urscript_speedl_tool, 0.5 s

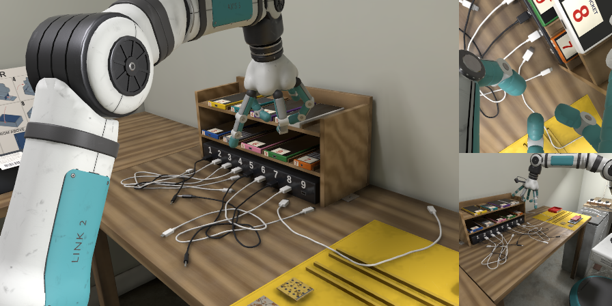R 80 265 876, 12 96 24, 69 9 -72, 37, tips 0 -28 133, 100 -33 139, 16 23 132, -14 20 137, -98 -32 141. Base. Camera 459, -2 34 94, 100 7 0

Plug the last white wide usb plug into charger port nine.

speedl(in_tool([0.000, 0.000, 0.000, 0.00, 0.00, 0.00]), a=5)
rq_move(185)
set_thumb([0.000, 0.000, 0.000])
set_index([-0.073, 0.024, 0.022])
set_middle([0.000, 0.000, 0.000])
set_ring([-0.009, 0.012, 0.013])
set_little([0.075, 0.025, 0.020])
set_base([0.000, 0.000, 0.000])
